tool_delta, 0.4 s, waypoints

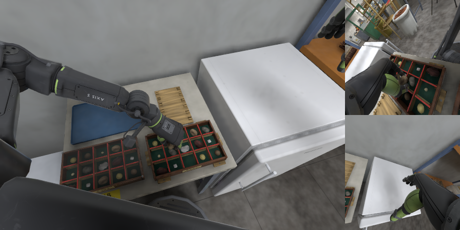R 344 215 315, 0 100 0, 20 0 98, 96, tips 15 -12 123, 21 106 124, 4 106 125, -13 107 122, -28 104 102. L -7 573 248, -1 100 6, -94 -3 34, 12, tips 15 -28 124, 15 -65 125, 6 -44 70, -10 -40 63, -21 -40 57. Base. Head 12 56. Camera 658, 0 83 56, 100 0 0

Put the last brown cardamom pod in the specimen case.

R499500500500500500500 L511424533504506518488t500496499i500502499m500500500r500500500l500500500 B500500500
